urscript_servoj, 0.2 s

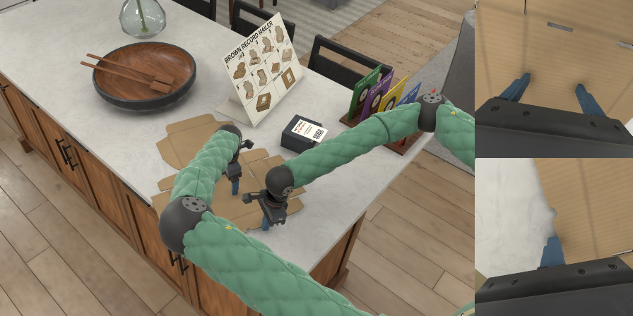R joints 82 22 -99 102 79 -70 7, 706 109 929, 4 17 -98, 96 -27 -1, 0. L joints 95 22 -118 75 102 -66 -53, 925 98 930, 0 0 -100, -98 20 0, 90. Torso joints 759. Base. Camera 141 614 2049, 56 -39 -73, -58 -82 0
servoj([1.4307, 0.3782, -1.7239, 1.7764, 1.3805, -1.2185, 0.1307]) # right
rq_move(255) # right
servoj([1.6634, 0.3904, -2.0625, 1.3034, 1.7814, -1.1535, -0.9247]) # left
rq_move(47) # left
set_torso([0.759])
set_base([0.000, 0.000, 0.0000])

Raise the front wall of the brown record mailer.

servoj([1.4173, 0.4072, -1.7110, 1.7903, 1.3716, -1.1648, 0.0220]) # right
rq_move(254) # right
servoj([1.6561, 0.3893, -2.0669, 1.3039, 1.7773, -1.1473, -0.9243]) # left
rq_move(46) # left
set_base([0.000, 0.000, 0.0009])
